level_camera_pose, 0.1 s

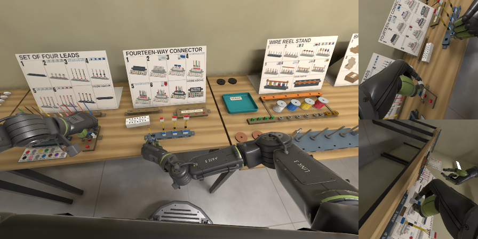R -117 567 308, -10 37 92, -99 1 -11, 1, tips 15 35 124, 16 57 126, 6 45 63, -10 43 56, -22 42 51. L -335 477 292, -22 97 12, -47 0 -88, 1, tips 15 -35 125, 16 -56 126, 7 -45 64, -10 -42 58, -22 -41 52. Base. Head 3 53. Camera 1421, 0 80 61, 100 0 0
R471642327490537592401501489001t500500500i500500500m500500500r500500500l500500500 L416619323478597512453500412001t500500500i500500500m500500500r500500500l500500500 B500500500 E500500

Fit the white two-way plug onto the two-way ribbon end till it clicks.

R472642327490537592401501489000t501511497i501488496l501499500 Lt501490497i501509497l501501501
